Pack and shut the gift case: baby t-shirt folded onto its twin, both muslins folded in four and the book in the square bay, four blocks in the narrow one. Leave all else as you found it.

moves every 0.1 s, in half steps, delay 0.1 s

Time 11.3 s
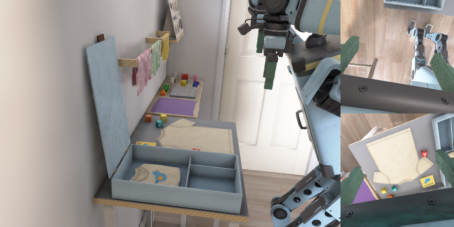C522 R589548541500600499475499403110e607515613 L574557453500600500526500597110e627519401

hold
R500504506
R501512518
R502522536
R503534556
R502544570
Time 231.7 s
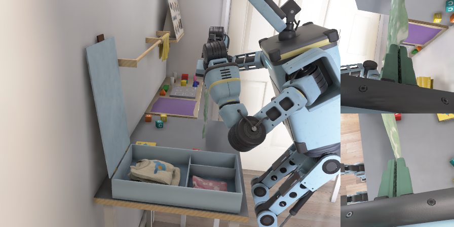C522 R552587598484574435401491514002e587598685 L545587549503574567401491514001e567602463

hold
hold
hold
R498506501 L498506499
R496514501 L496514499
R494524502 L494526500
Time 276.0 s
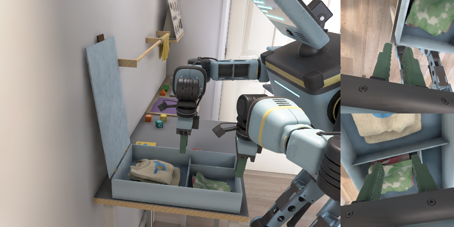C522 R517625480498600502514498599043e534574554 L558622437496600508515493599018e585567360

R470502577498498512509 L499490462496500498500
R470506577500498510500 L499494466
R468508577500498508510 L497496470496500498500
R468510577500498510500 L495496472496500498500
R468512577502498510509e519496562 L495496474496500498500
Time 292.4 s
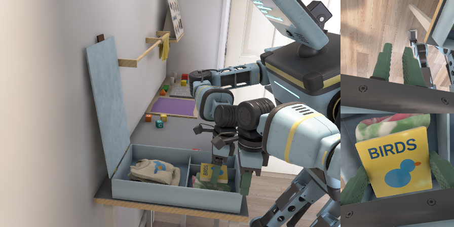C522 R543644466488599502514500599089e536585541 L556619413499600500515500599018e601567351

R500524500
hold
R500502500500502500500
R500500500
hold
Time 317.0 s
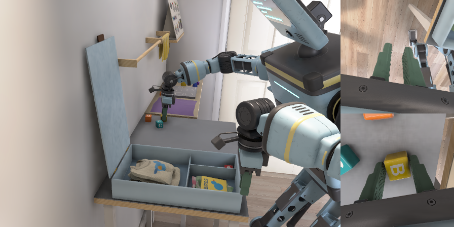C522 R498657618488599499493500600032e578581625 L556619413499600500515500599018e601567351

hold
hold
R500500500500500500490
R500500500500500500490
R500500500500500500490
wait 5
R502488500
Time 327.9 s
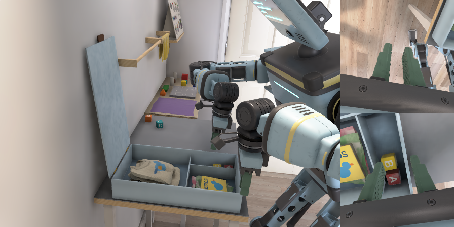C522 R546633503488599502511500599040e539582578 L556619413499600500515500599018e601567351

R454494585500486500500
R456502587500486500500
R456502587500488502500
R454502587500488502504
R454502587500486500500
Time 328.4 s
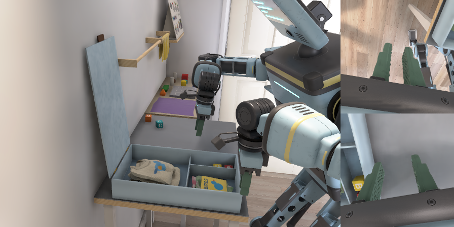C522 R533632527488599500499500600043e552579603 L556619413499600500515500599018e601567351

R454502587500486500500e553488555
R456502587502486500500e549484547
R454502587502486500503
R454504587500488500500
R454506587500488500500
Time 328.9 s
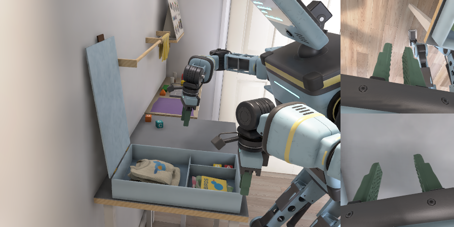C522 R519632554488599499484500599050e569576620 L556619413499600500515500599018e601567351

R454508587500486502500
R454510587500486502500
R454514585500488500500
R454516585500488500500
R454516585502488500500
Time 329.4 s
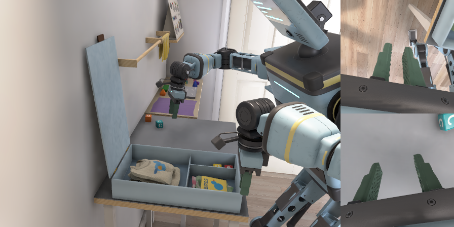C522 R506635578488599497473500596050e576576624 L556619413499600500515500599018e601567351

R454518581502488500503e500496500
R457526571500488502500
R463530561500490502500
R475532539
R486528514
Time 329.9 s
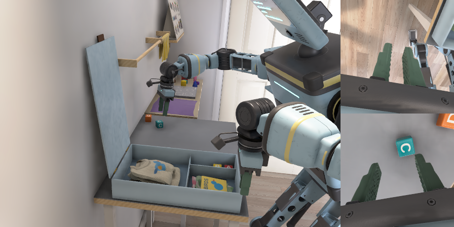C522 R495642598489599496463500593053e574577623 L556619413499600500515500599018e601567351

R496518502
hold
hold
R500506498
R498514498500500500497
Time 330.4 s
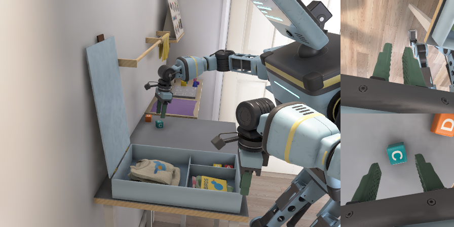C522 R494645599488599496463500593053e573578623 L556619413499600500515500599018e601567351

R498526498500500500497
R498534500
R496538498
R496538498
R498530498
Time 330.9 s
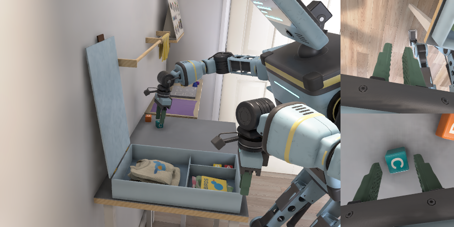C522 R493654598488599496463500593050e571582621 L556619413499600500515500599018e601567351

R498518500
hold
hold
hold
R500500500500500498488
hold
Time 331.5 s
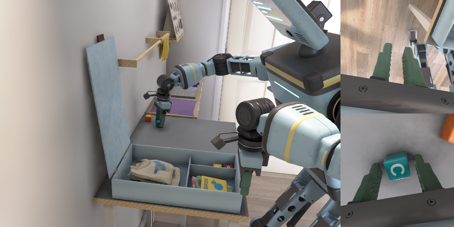C522 R493657598488599496463499593050e571582620 L556619413499600500515500599018e601567351

hold
hold
R500500500500500500492
hold
hold
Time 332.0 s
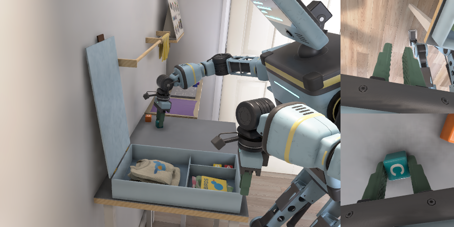C522 R493657598489599496463500593032e571582620 L556619413499600500515500599018e601567351

hold
R500500500500500500490
R500500500500500500490
R500500500500500500490
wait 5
R502486500
R504472498
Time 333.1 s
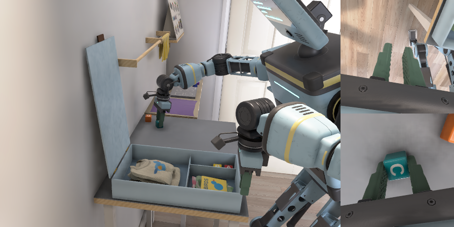C522 R493657598489599496463500593031e571583620 L556619413499600500515500599018e601567351

R510454490498500502500
R518442480
R525440463500506500500
R531448451500512500500
R535456439500512500500
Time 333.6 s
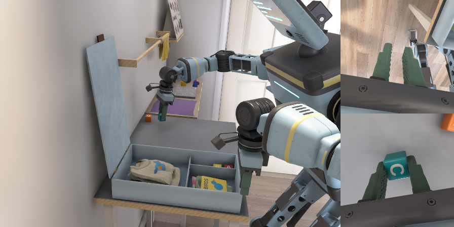C522 R497644593488599496465500594031e574578623 L556619413499600500515500599018e601567351

R539462433500512498500
R538468427500514498500e492486496
R536474425500514500500
R536482423500512500500
R538490421500512498500
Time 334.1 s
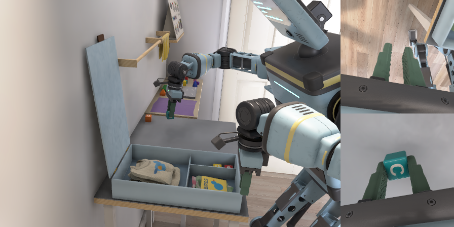C522 R508634572487599498478499598031e573575623 L556619413499600500515500599018e601567351

R538492419498512498500
R536494421498512500500
R536496421500512500500
R536496419500512500500e457500465
R536494419500512500500
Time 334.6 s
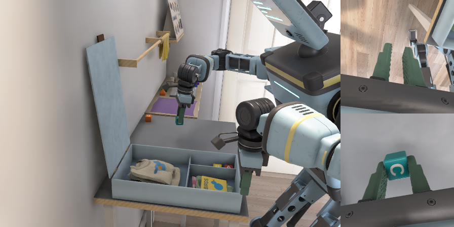C522 R518632550487599499489500599031e564577616 L556619413499600500515500599018e601567351

R538494419500512498500
R538496419500512498500
R536496421500512500500
R536496421500512500500e451502439
R536498419498512500500e453500433
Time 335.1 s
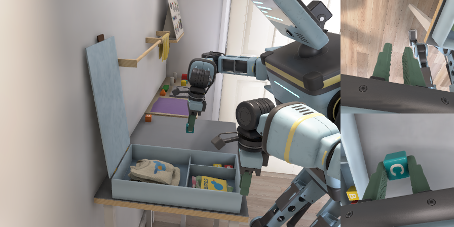C522 R528631528487599500501500600031e550578601 L556619413499600500515500599018e601567351

R536500419498512500500
R534502419500510500500
R532510421500508500500
R532514425500508500500
R529524435500506500500
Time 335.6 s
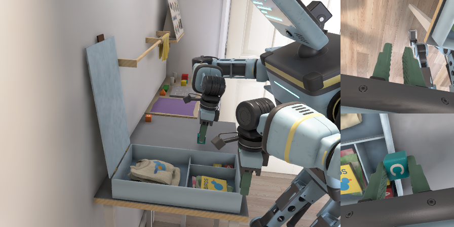C522 R538632505487599501511500599031e539581579 L556619413499600500515500599018e601567351

R523530448500504500500
R513532468
R506528486e498508488
R502516496498500500500e500502498
hold
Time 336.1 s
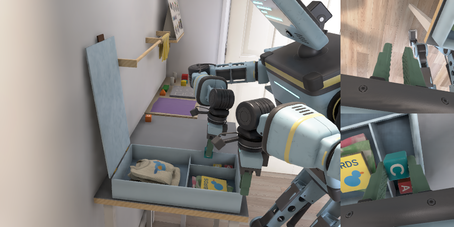C522 R542639495487599502514500599031e537585570 L556619413499600500515500599018e601567351

hold
hold
R500504502
R500508502
R500510500
R500510500
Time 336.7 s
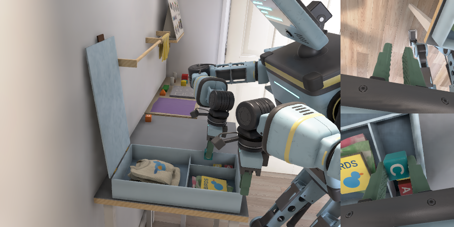C522 R542641495487599501514500599031e538586571 L556619413499600500515500599018e601567351

R500510500
R500512500
R500512500
R500510500
R500510500
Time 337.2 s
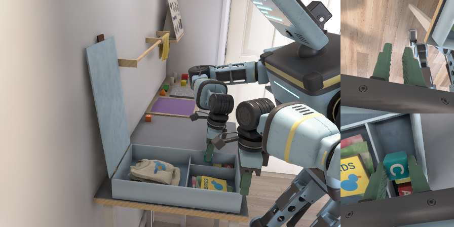C522 R542644495487599501514500599031e538588571 L556619413499600500515500599018e601567351

R500512500
R500512500
R500510500
R500510500
R500512500
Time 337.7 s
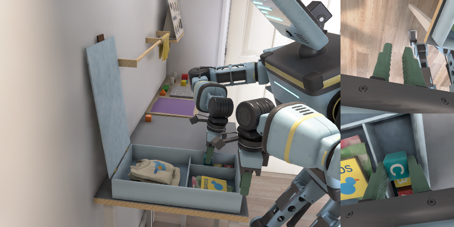C522 R542647495487599501514500599031e538589571 L556619413499600500515500599018e601567351

R500512500
R500510500
R500510500
R500510500
R500510500
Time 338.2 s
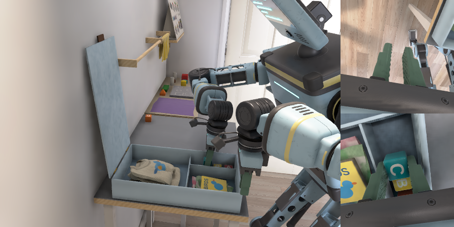C522 R542650496487599501514500599031e539591571 L556619413499600500515500599018e601567351

R500512500
R502512500500502498500
R500510500
R500510500
R500512500
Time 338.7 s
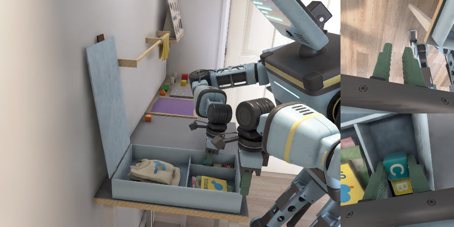C522 R542653496488599502515500599031e539593571 L556619413499600500515500599018e601567351

R500512500
R500510500
R500500500
hold
hold
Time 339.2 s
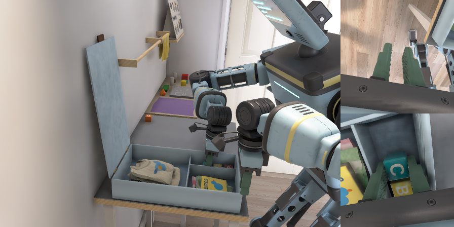C522 R542655496488599501515500599031e540594571 L556619413499600500515500599018e601567351

hold
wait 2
R500500500500500500510
R500500500502500500505
hold
hold
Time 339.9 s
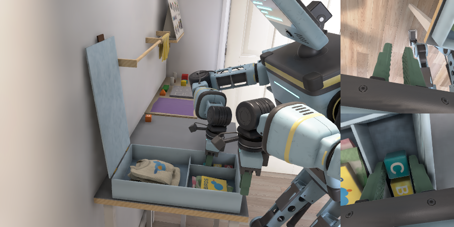C522 R542655496488599502514499599036e539594570 L556619413499600500515500599018e601567351

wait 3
R500496500
R500490500
R500478500
R500468500
R500462500
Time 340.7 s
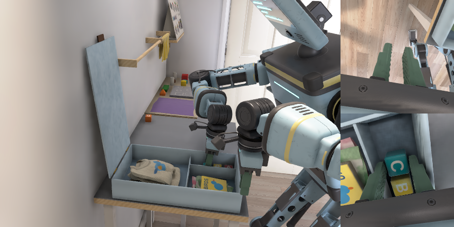C522 R542651496488599502515499599036e539591570 L556619413499600500515500599018e601567351

R500458500
R498458500
R500462500
R500468500
R500478500
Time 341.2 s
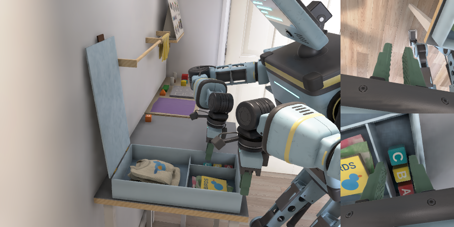C522 R542640496488599502515500599036e538586570 L556619413499600500515500599018e601567351

R500490500
hold
hold
R496494508500494500500
R492488516500488500503
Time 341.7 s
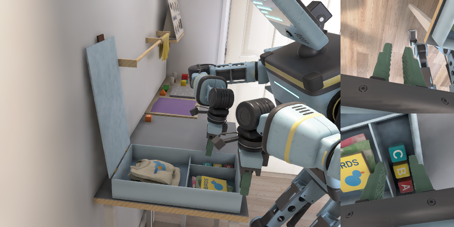C522 R542638496488599502514499599036e538585571 L556619413499600500515500599018e601567351

R489478528502478500500
R483472540504470500500
R479476546504466500500
R479482546504466500500e515474550
R479488544504464500500
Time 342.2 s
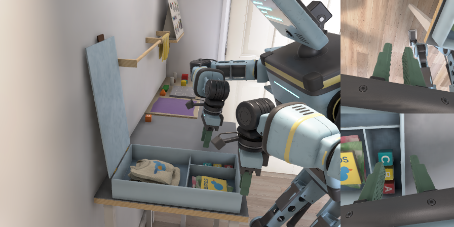C522 R538632506488599502489497599039e540579583 L556619413499600500515500599018e601567351

R479494542504464500503
R479498544506464500500
R477496544506464502500
R477496544506464502500
R477498542506464500500
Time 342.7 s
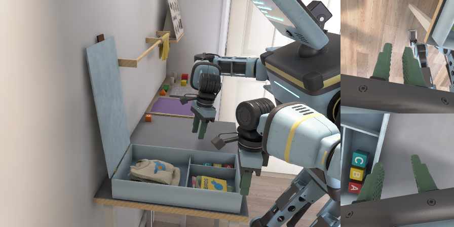C522 R532630518487599502456492589042e546577595 L556619413499600500515500599018e601567351

R477498542504464500500
R477496544504464500503
R479496544506464502500
R479498542506464502500
R479498542506464500500
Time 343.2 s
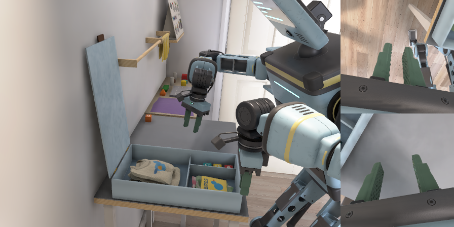C522 R526629530485599502428488568045e553575604 L556619413499600500515500599018e601567351

R477498544506464500500
R477498544504464500500
R479500544506464500500
R479502544506464502500e522490522
R477502544506464502500
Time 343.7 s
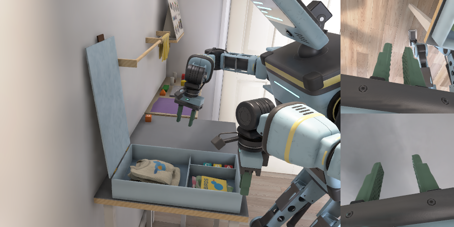C522 R520629542485599502409485539045e560573612 L556619413499600500515500599018e601567351

R477500544506464500500
R479502544508466500503
R479504544508466502500
R481504542506466502500
R489502526504478500500
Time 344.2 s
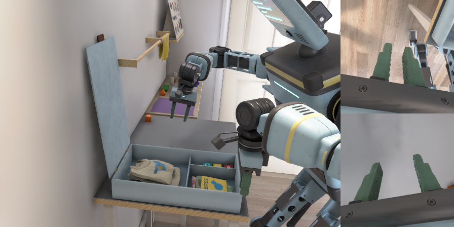C522 R513630555483598503402483506048e566573618 L556619413499600500515500599018e601567351

hold
hold
hold
hold
hold
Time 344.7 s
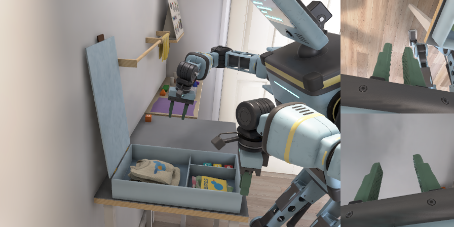C522 R513630557483598503401483499048e566573618 L556619413499600500515500599018e601567351

R490502520502486500500
R481502538506470500500
R477504546506464502500
R477504546506464502500
R479502544506464500500
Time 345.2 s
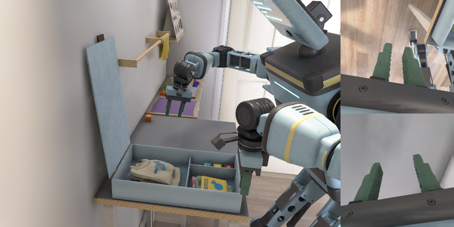C522 R508630566481598503405483474048e570573621 L556619413499600500515500599018e601567351

R479502544508464500500
R477502544508464502500
R477504544506464502503
R477504546506464500500
R477506546508464500500
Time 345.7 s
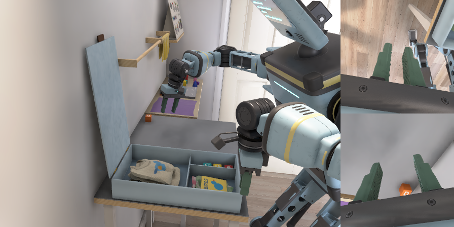C522 R503631578480598503418485445051e574573623 L556619413499600500515500599018e601567351

R475508547508464502500e506494504
R475508549508466502500
R473506551508466502500
R473510551508464502500
R473510551508464502500
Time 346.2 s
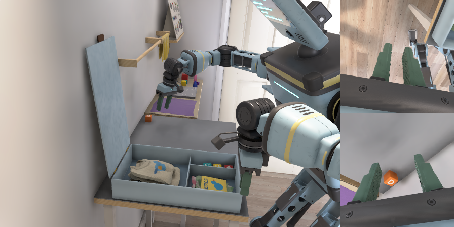C522 R496633591478598503441490420051e576573624 L556619413499600500515500599018e601567351

R475510551510464502500
R475510549510464502500
R473510549508464502500
R471512549508466502500
R473516547508466502500
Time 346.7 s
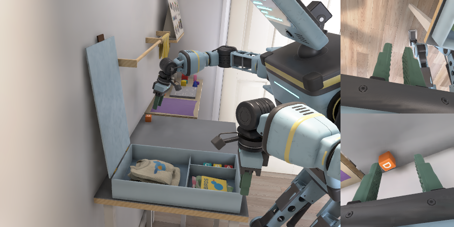C522 R488636607476597503474497403051e575574624 L556619413499600500515500599018e601567351

R471526543506470502500
R471532537504478502500
R477532524504486500500
R484528514502494500500
R492516506
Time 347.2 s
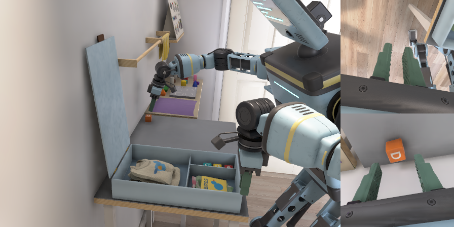C522 R481644615475597502493500400051e570577621 L556619413499600500515500599018e601567351

R498504502
hold
hold
R500504500
R498510500
R496518500
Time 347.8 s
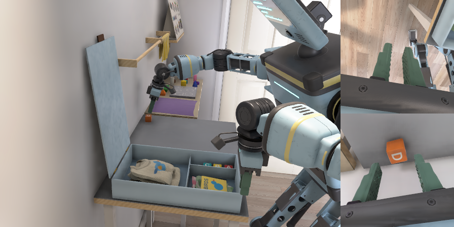C522 R481645615474597502493500400051e570578620 L556619413499600500515500599018e601567351

R494524502
R494528500
R492528500
R494528502
R494526502e488504490
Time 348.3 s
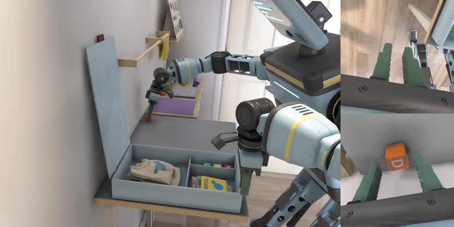C522 R479652616475597502492501400051e567581618 L556619413499600500515500599018e601567351

R496520500
R496510500500498502500
R500506500
hold
R500500500
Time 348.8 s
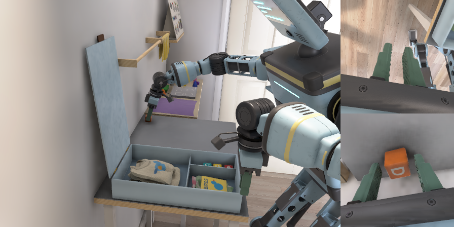C522 R478656616474597502493500400051e566581617 L556619413499600500515500599018e601567351

hold
R500500500500500500487
hold
hold
hold
R500500500500500500492
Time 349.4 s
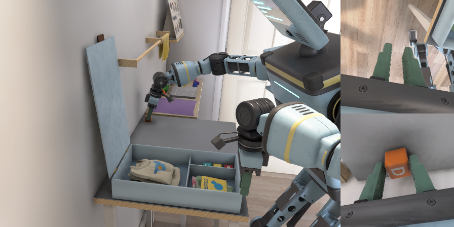C522 R478656616474597502493500400038e566581617 L556619413499600500515500599018e601567351

hold
R500500500500500500490
R500500500500500500490
R500500500500500500490
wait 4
R504488498
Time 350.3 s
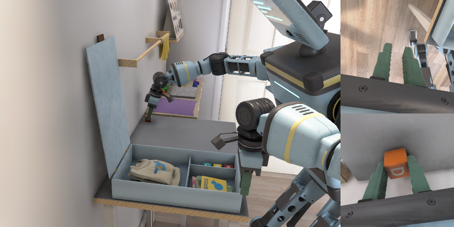C522 R478656616474597502493500400031e566581617 L556619413499600500515500599018e601567351

R510474496498502500500
R522456488
R533444475
R539444459500502498500
R543452445
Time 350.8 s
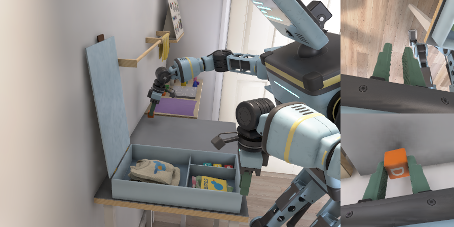C522 R484646612474596502492500400031e573576623 L556619413499600500515500599018e601567351

R545460435
R547464431
R544470427500502500500
R540474425
R538480421
